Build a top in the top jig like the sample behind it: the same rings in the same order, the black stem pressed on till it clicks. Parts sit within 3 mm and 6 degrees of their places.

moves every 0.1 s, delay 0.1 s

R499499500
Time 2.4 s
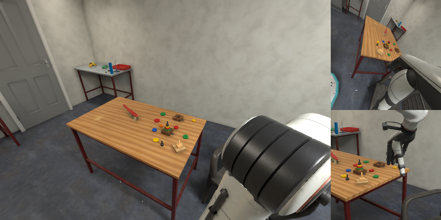C530 R601634358500600500449500586136t521485675i530648677m506649678r482650673l460647646e537538285 E470531

E510506
E534519
E568538
E599556
R499500500 E617566
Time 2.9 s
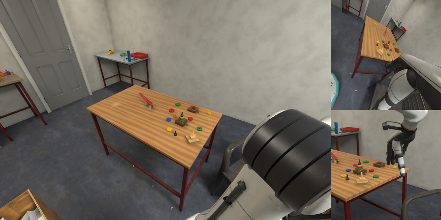C537 R628631333500600500470500595136t521485675i530648677m506649678r482650673l460647646e549535277 E483538

E618567
E600557
E568538
hold
hold
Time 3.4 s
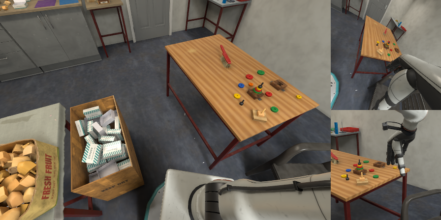C553 R660627266500600500518500598136t521485675i530648677m506649678r482650673l460647646e564531253 E511554

hold
hold
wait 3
B501501497
B504503490
B507505480
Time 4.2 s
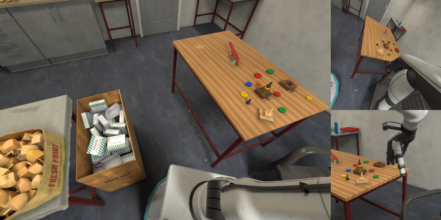C553 R661626263500600500520500598136t521485675i530648677m506649678r482650673l460647646e564531252 E512554

B510508470
B513510461
B516512453
B520514445
B522516439
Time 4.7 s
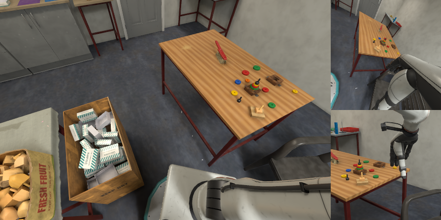C553 R661626263500600500520500598136t521485675i530648677m506649678r482650673l460647646e564531253 E512554

B524517432
B525518427
B527519423
B528519422
B529519420
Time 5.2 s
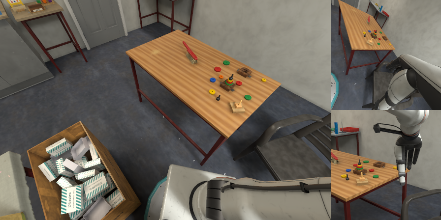C553 R661626263500600501520499598136t521484675i530648677m506649678r482650673l460647646e564531253 E512554

B529519419
B528519420
B528520421
B526519426
B525517429
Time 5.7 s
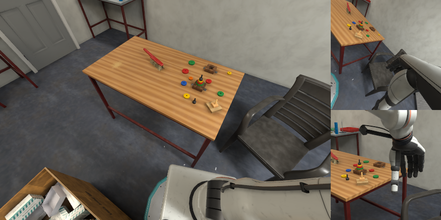C553 R661626263500600501520499598136t521484675i530648677m506649678r482650673l460647646e564531253 E512554

B523516433
B521515440
B518514447
B516512455
B512509464
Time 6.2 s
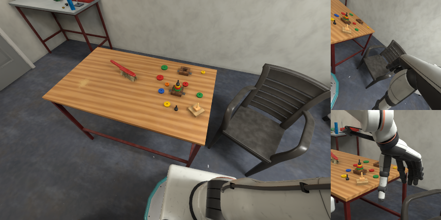C553 R661626263500600501520499598136t521484675i530648677m506649678r482650673l460647646e565531252 E512554

B509507472
B506504482
B503502492
hold
hold
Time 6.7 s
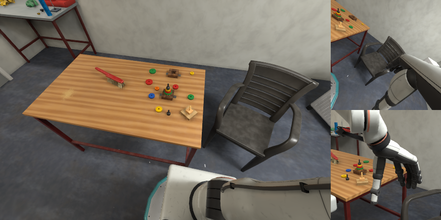C553 R661626263500600501520500598136t521484675i530648677m506649678r482650673l460647646e565531252 E512554

hold
hold
B500502500
B501510500
B502524500
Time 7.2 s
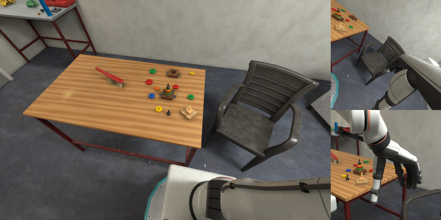C553 R661627263499600500520500598136t521484675i530648677m506649678r482650673l460647646e564531252 E512554

B504538500
B505549500
B505556500
B505560500
B505560501
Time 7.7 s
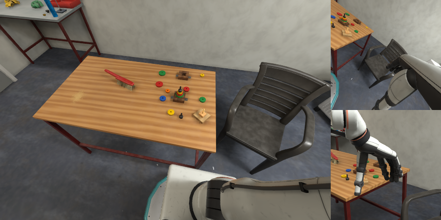C553 R661626263500600500520500598136t521484675i530648677m506649678r482650673l460647646e565530252 E512554

B505557501
B505551500
B504541500
B503530500
B501516500
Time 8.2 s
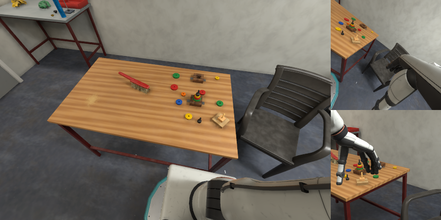C553 R661626263500600500520500598136t521484675i530648677m506649678r482650673l460647646e565530252 E512554

hold
hold
hold
hold
hold
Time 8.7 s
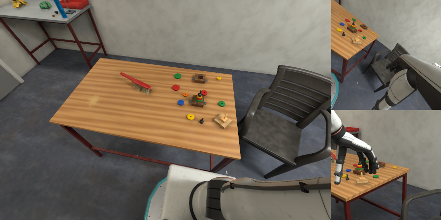C553 R661626263500600500520500598136t521484675i530648677m506649678r482650673l460647646e565531252 E512554

hold
Ri501500500r500489502l500498501
Ri502500500m502500500r500447494l502472509
Ri503500500m503500500r502413457l508428497
Rr504429429l510414458
